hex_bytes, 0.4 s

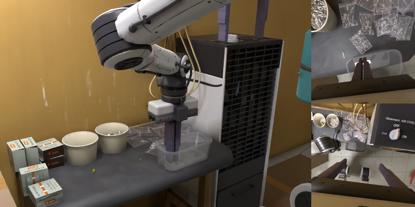R 228 98 866, 0 100 0, 82 0 57, 128. L 48 425 802, 0 100 0, 86 0 50, 4. Camera 441, 0 32 95, 100 -1 0

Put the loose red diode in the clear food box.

800800800800800800000800800800800800800D83
